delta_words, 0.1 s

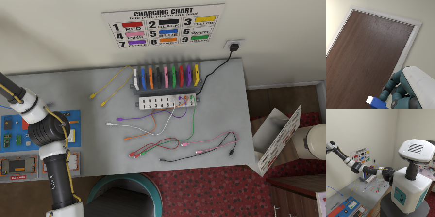R -679 654 124, -52 66 -55, -61 -73 -30, 5, tips 17 33 106, 18 60 109, 6 45 63, -10 43 56, -22 42 51. Base. Camera 2091, -1 99 17, 100 1 0

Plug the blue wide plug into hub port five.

R left 46 down 9 near 31 tipnear 5 ccw 1 close 5t501504498i501494497m500500500r500500500l500500500 B500500500
